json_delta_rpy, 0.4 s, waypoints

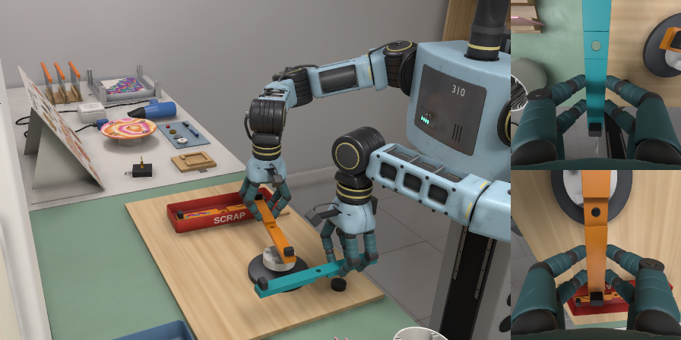R 486 -87 114, -1 -1 -100, 100 -8 -1, 17, tips 19 -16 129, 19 17 131, -19 17 130, -19 -16 130. L 429 171 138, 0 0 -100, 10 -99 0, 17, tips 18 16 130, 19 -17 130, -19 -17 130, -19 16 130. Base. Camera 868 852 697, -32 -84 -43, -94 35 2

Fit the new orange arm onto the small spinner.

{"right": {"position": {"x": 8.3, "y": 36.8, "z": -15.4}, "rotation": {"roll": 0.3, "pitch": -0.4, "yaw": 10.6}, "grip": 0.02, "thumb": {"thumb_x": 0.0, "thumb_y": 30.0, "thumb_z": -18.0}, "index": {"index_x": 0.0, "index_y": -46.0, "index_z": -38.0}, "middle": {"middle_x": 0.0, "middle_y": -45.0, "middle_z": -37.0}, "ring": {"ring_x": 0.0, "ring_y": 44.0, "ring_z": -34.0}}, "left": {"position": {"x": 0.0, "y": 0.4, "z": 0.1}, "rotation": {"roll": 0.0, "pitch": -0.1, "yaw": 0.0}, "grip": 0.02, "thumb": {"thumb_x": 0.0, "thumb_y": -29.3, "thumb_z": -16.1}, "index": {"index_x": 0.0, "index_y": 46.8, "index_z": -39.8}, "middle": {"middle_x": 0.0, "middle_y": 46.9, "middle_z": -39.9}, "ring": {"ring_x": 0.0, "ring_y": -45.1, "ring_z": -36.0}}, "base": {"forward": -0.2, "left": 0.2, "turn_left": 0.0}}
